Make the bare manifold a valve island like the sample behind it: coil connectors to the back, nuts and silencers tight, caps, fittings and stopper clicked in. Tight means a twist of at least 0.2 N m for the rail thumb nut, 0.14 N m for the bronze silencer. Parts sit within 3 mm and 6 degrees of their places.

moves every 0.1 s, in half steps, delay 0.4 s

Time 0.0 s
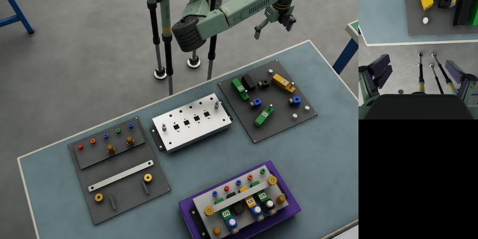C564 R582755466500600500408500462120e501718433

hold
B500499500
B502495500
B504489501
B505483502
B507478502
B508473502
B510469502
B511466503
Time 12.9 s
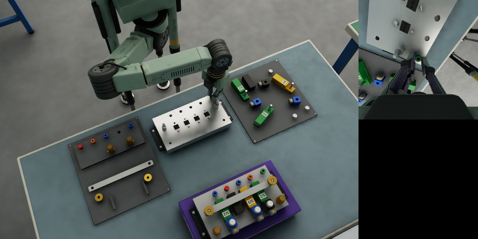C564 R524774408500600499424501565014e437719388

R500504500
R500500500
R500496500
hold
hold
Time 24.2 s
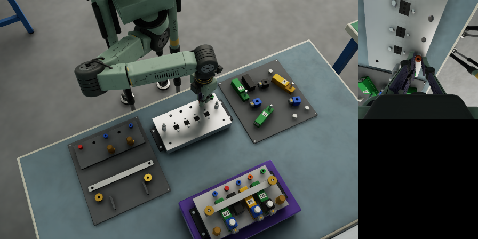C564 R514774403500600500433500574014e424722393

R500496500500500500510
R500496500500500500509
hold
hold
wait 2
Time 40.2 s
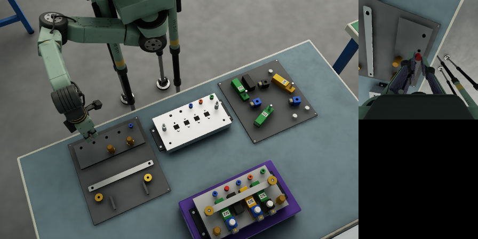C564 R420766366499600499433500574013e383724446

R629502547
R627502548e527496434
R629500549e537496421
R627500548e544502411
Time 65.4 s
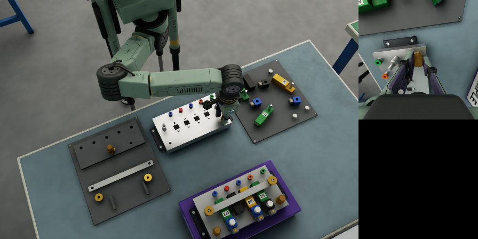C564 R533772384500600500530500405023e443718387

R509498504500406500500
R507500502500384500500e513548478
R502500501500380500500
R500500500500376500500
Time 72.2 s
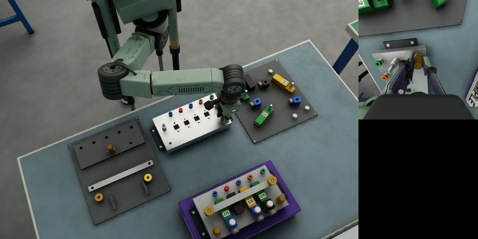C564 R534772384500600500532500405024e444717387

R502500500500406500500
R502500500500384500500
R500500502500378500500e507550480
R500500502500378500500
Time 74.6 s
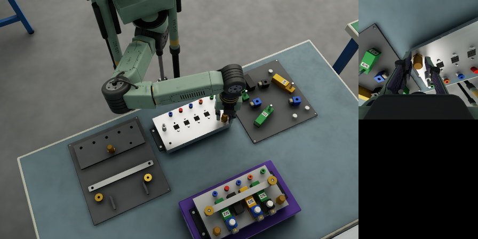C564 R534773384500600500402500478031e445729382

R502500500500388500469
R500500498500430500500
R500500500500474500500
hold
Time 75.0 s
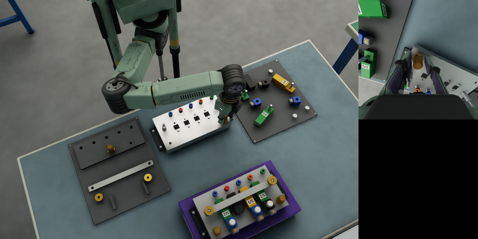C564 R534772384500600500455500411031e446732381

R500500500
hold
hold
hold
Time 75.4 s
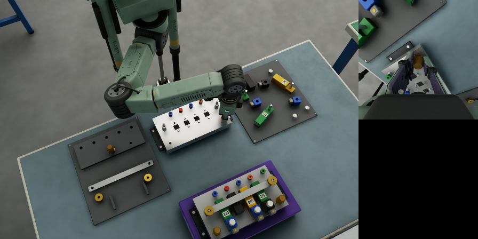C564 R534772384500600500486500401021e447735380

R500500500500550500500
R500500500500600500500
R500500500500620502500e489454515
R500500500500618502500
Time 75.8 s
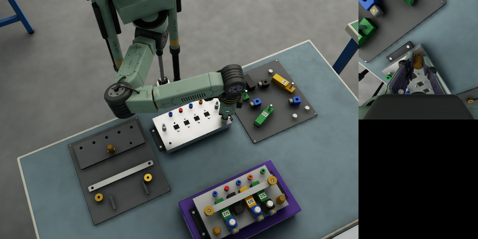C564 R534772384500600500482500402020e447735380

R500500500500620500500
R500500500500622500500
R500500500498620500500e498476511
R500500500498622500500e499486506
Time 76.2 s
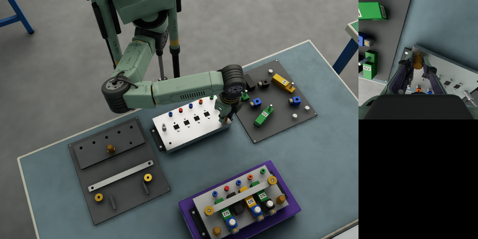C564 R534772384500600501413500451020e445727383

R500500500500620500500e502500500
R500500500500622500500e500492502
R500500500500620500500e502500500
R500500500500620500500e502502500
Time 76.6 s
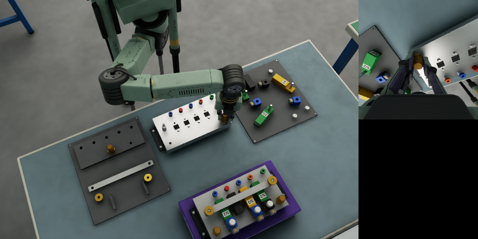C564 R534772384500600500403500526020e444721385

R500500500500618500500e504504499
R500500500500622500500e503506497
R500500500500620500500e502500500
R500500500500622500500e502498500
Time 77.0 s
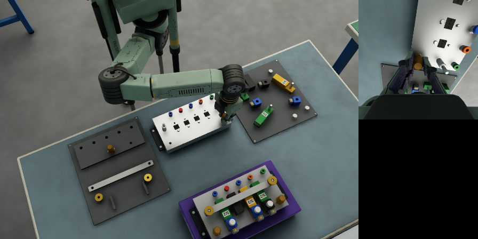C564 R534772384500600500470500596020e444721385

R500500500500622500500e502494501
R500500500500620502500e503504497
R500500500500624500500e502496501
R500500500500624500500e502502500
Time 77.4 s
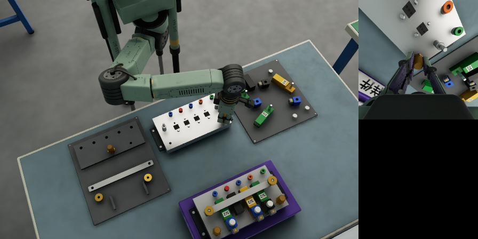C564 R534773384500600500546500589020e444721385

R500500500500622500500e500496502
R500500500500620500500e502502500
R500500500500622500500e500494502
R500500500500620500500e502500500
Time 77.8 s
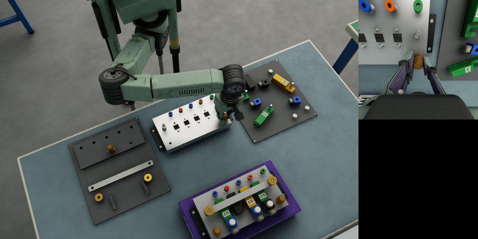C564 R534773384500600500598500520020e444721385

R500500500500622500500
R500500500500614500500e499472515
R500500500500572500500
hold
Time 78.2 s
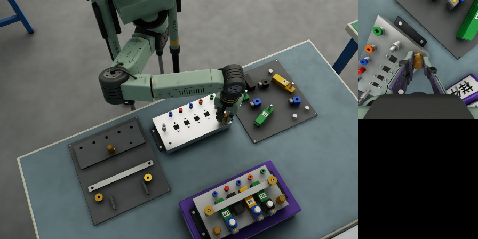C564 R534773384500600500570500428020e444721385

hold
R500500500500500500500
R500500500500500500511
hold
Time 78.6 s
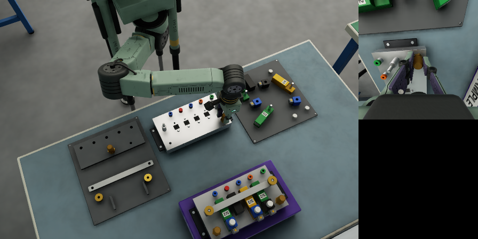C564 R534773384500600500533500406020e444717387

hold
hold
R500500500500492500500
R500500500500450500500
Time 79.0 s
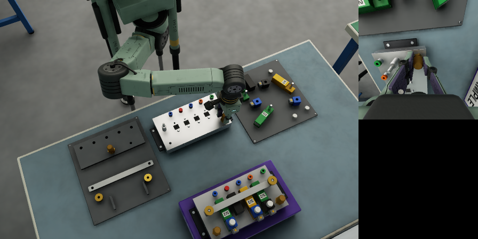C564 R534773384500600500533500406027e444717387

R500500500500406500500
R500502500500386500500
R500500500500378500500e509550477
R500500500500376500500
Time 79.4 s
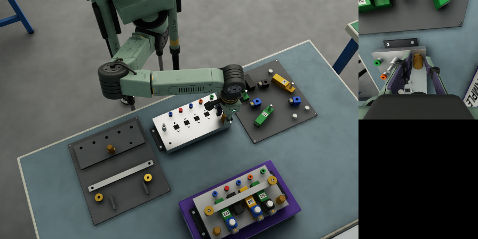C564 R534773384500600500547500412031e444718387

R500500500500378500500
R500502502500380500500e503510497
R502500501500382500500
R500500500500380500500e500494502
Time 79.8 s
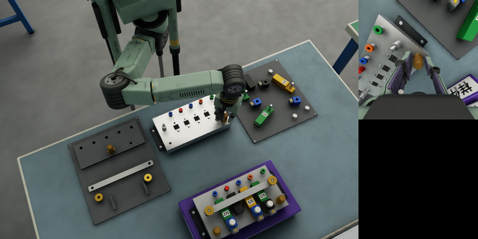C564 R534772384500600500598500479031e445728382

R500500500500378500500
R498500500500380500500e499492502
R500500500500380500500
R500500500500380500500e497492503
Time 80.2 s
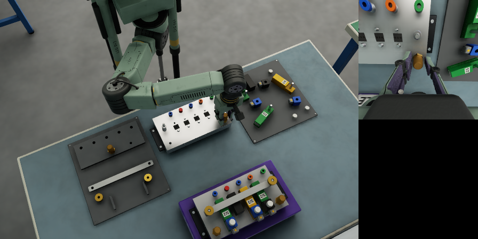C564 R534773384500600500577500563031e446730382

R500500500500380500500
R498500500500380500500e499496502
R500500500502378500500e500500500
R500500500500378500500e499492502
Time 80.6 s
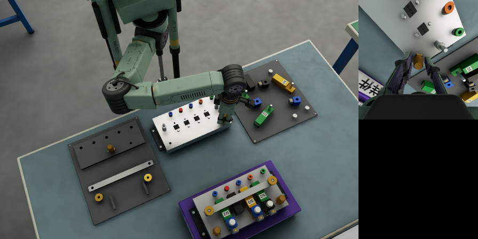C564 R534773384500600500490500599031e446730382

R500500500500378500500e502500500
R500500500500380500500e499494502
R500500498500380500500e500502500
R500500498500378500500e500504498
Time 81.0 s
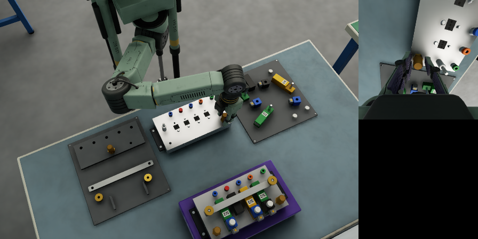C564 R534773384500600500422500563031e446730382

R500500500502378500500e500504498
R500500500500378500500e500500500
R500500500500378500500e500496502
R500500500500378500500
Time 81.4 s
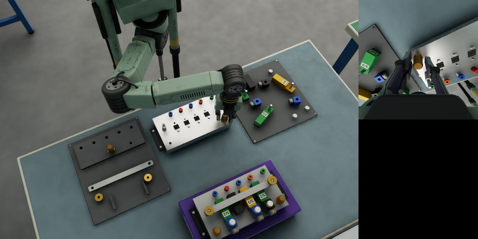C564 R534773384500600500402500480031e446730382

R500500500500388500469
R502502500500428500500
R502500500500472500500
hold
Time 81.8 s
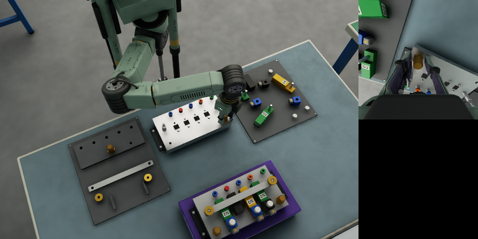C564 R534773384500600500454500411031e446731381

hold
hold
hold
hold
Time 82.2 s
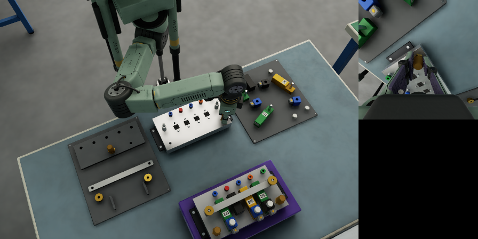C564 R534773384500600500485500401021e447734380

R498498500500550500500
R498498500500598500500e491462513
R498498500500618500500
R498498500500622500500
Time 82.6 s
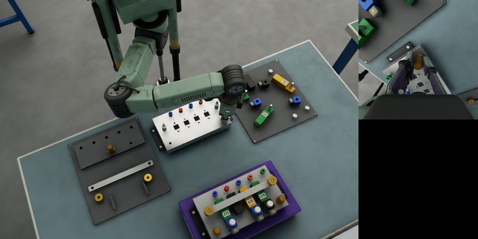C564 R534773384500600500485500401020e447734380

R498498500500620502500
R498498500500622502500
R500498502500618500500e500480508
R500498502498620500500e499494502
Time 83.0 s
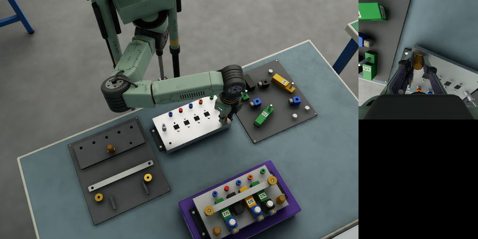C564 R534773384500600500419500442020e445726383

R500498502500622500500e502500500
R500498502500620500500e501504498
R500498502500620500500e500500500
R500498502500620500500e502498501
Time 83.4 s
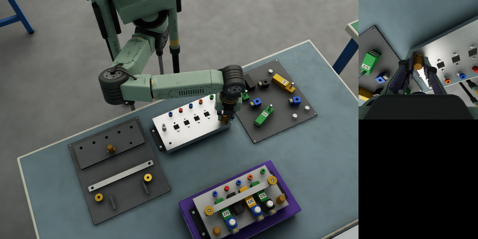C564 R534773384500600500404500527020e444721385

R502498501500622500500e502494501
R502498500500622500500e503504497
R502498500500618500500e502500500
R502498500500622500500e501506498
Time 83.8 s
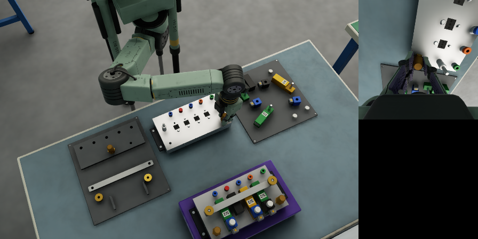C564 R534773384500600500460500591020e444721385

R502498500500622500500e500496502
R502498500500622500500e500500500
R502498500500622500500e501504498
R501498498500622500500e500504498
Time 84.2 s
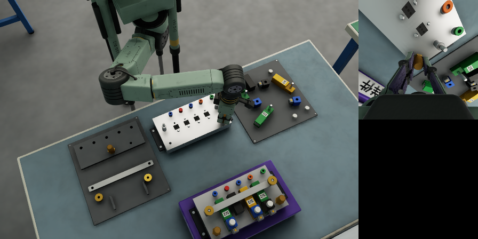C564 R534773384500600500546500589020e444722385

R501498498498622500500e500496502
R501498498498620500500e500494502
R500498498500620500500e500504498
R500498498500620500500e500496502
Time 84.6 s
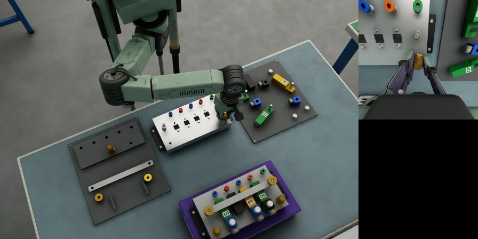C564 R534773384500600501598500519020e444722385

R500498498498620500500
R500498498498612500500
R500498498500572500500
R500498498500528500500
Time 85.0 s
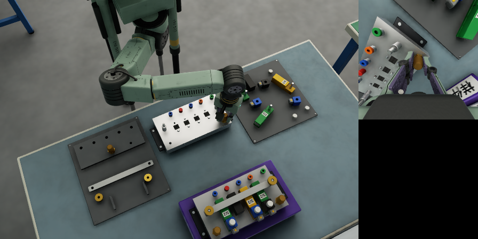C564 R534773384500600501577500436020e444722385

hold
hold
R500498498500500500510
hold
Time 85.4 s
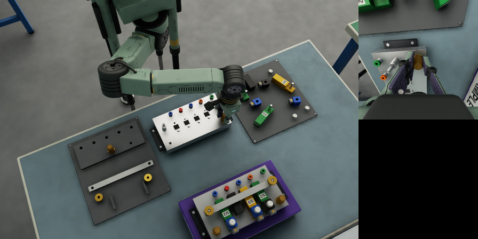C564 R534773384500600500533500406020e444715388

hold
hold
R498502500500492500500
R499502502500450500500e503526487
R500500502500406500500
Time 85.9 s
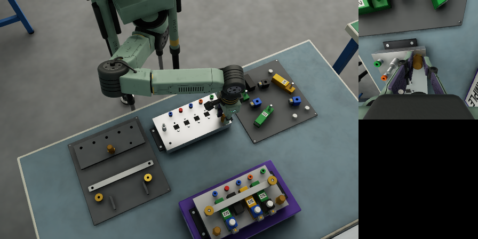C564 R534773384500600500533500405030e444715388

R502500500500386500500
R500500500500382500500
R500500500500380500500e507550480
R500500502500380500500
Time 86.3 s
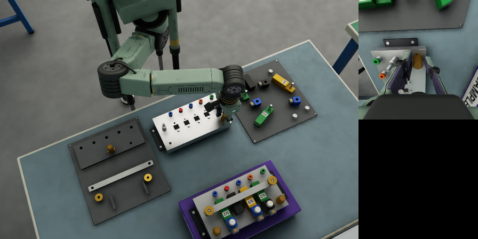C564 R534773384500600500555500416030e444720386

R500502500500380500500e504518493
R500500500500382500500e501506498
R500500500500380500500e500494502
R502500501500382500500e500498500
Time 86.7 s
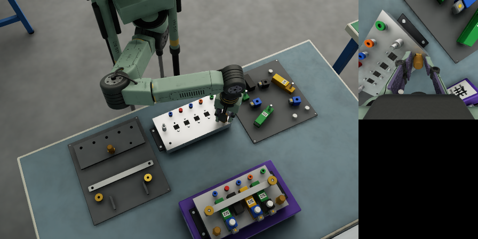C564 R534773384500600500599500488030e445730382

R500500500500382500500e500500500
R500500500500382500500e498500500
R498500500500382500500e498500500
R500500500500378500500e498498500
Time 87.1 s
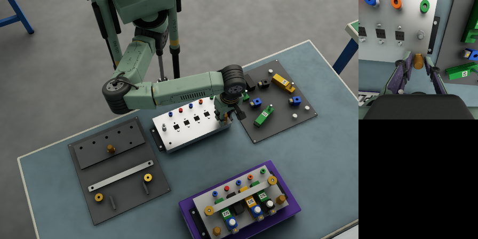C564 R534773384500600500573500569030e446730382

R500500500502382500500e500506498
R500500500502382500500e498500500
R500500500500380500500e500502500
R500500500500390500469e497492503
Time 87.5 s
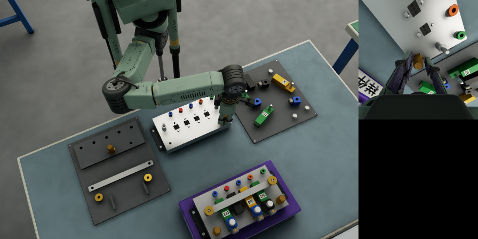C564 R534773384500600500493500600030e446730382

R500500500500430500500
R500500500500474500500
R500500500
hold
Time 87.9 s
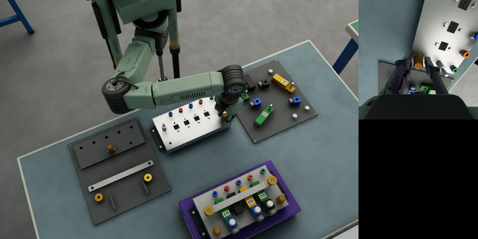C564 R534773384500600500419500559030e446730382

hold
hold
hold
R500500500500550500500
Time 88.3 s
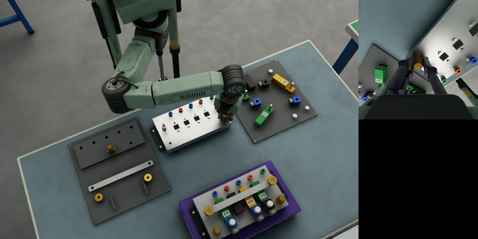C564 R534773384500600500409500541021e445729382

R500500500500600500500e492458516
R500500500500620500500
R500500500500620500500e499470513
R500500500498620500500e499486506
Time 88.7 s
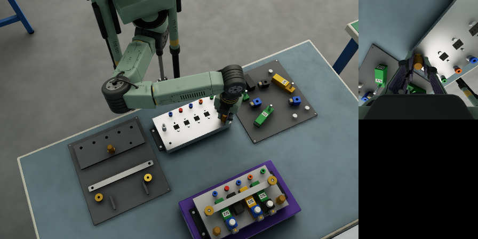C564 R534773384500600500410500544020e445728382

R502500500498622500500e501504498
R502500500500620500500e502496501
R502500500500620500500e502500500
R500500500500620500500e500498500
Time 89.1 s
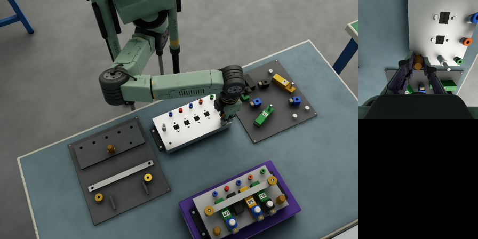C564 R534773384500600500477500597020e444721385

R500500500500622500500e501504498
R500500500500622500500e500496502
R502500500500622500500e502500500
R500500500500622502500e502500500
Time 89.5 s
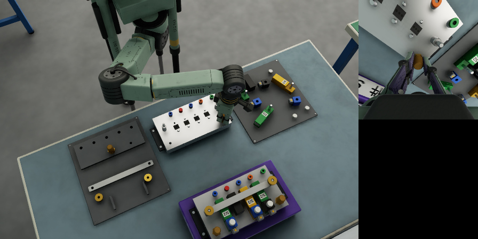C564 R534773384500600500570500572020e444721385

R500500500500614502500e500504498
R500500498500576500500
R500500500
hold
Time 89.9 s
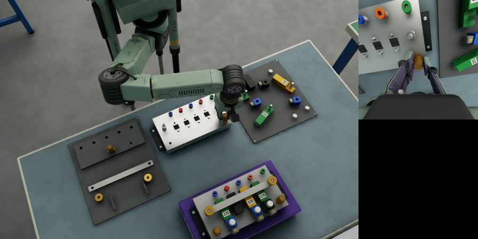C564 R534773384500600500600500503021e444721385

hold
R500500500500502500510
hold
hold
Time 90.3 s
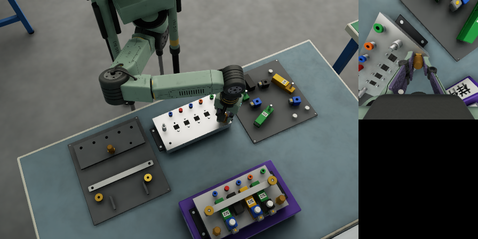C564 R534773384500600500592500461020e444721385

hold
hold
hold
hold
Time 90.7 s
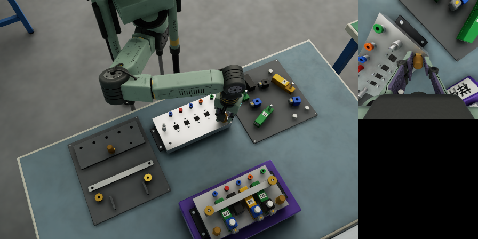C564 R534773384500600500592500460031e444721385

hold
R500486500
R500470500498500500500
R500454502
R496446501500496500504
R476450494500476500500
R447458484500452500500e462518503
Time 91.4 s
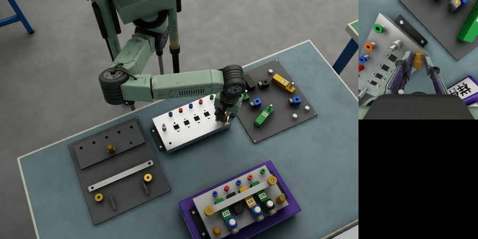C564 R534771384500600500592500460031e444720386

R412472476500428500500e433542504
R386484470500412502500e408540518
R375494467500404502500e393516542
R373498467500402502500e394510554
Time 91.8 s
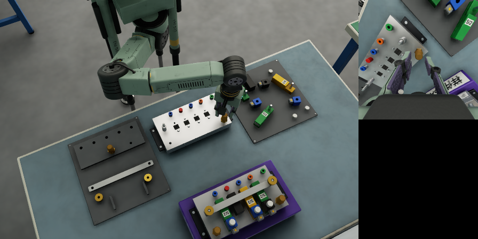C564 R531760383500600499596500471035e441718387

R373500467500402502500e401514559
R377500468500406502500e415520556
R379500468500406502500e423522556
R381500469500408502500e430516560
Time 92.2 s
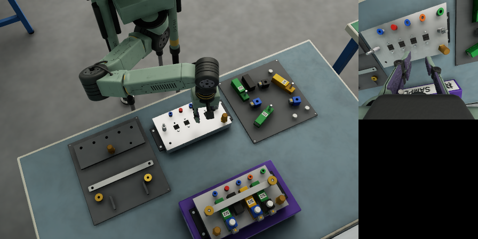C564 R507757377500600499594500534035e419724395

R379500468500408502500e438518558
R381500469500410502500e446518556
R386504470500412502500e454510556
R386510470500410502500e458506557
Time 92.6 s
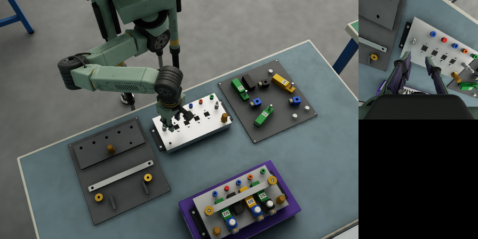C564 R481757370501600500551500586035e402729407

R388518471499410502500e464488564
R385530468499408502500e468474572
R401540473499416502500e478472561
R434544483500434500500e485488541
